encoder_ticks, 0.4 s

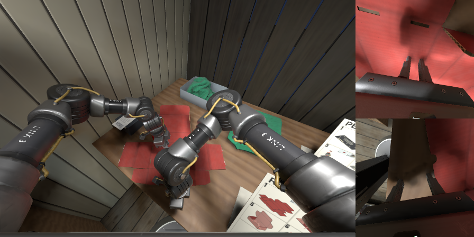R joints 80 -13 -119 119 -71 -21 137, 261 0 13, 0 0 -100, 99 -11 0, 60. L joints 82 15 -112 87 -51 -1 69, 514 61 17, -1 -26 -97, 100 -4 0, 20. Torso joints 848. Base. Head 0 48. Camera 126 1 663, 68 0 -74, 0 -100 0
2959,1903,696,3398,1240,1810,3603,60,2983,2219,773,3042,1463,2034,2835,20,848,0,0,2048,2048,2590

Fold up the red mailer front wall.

2964,1932,702,3371,1256,1818,3542,60,2973,2215,767,3023,1470,2038,2823,20,847,0,0,2048,2048,2590
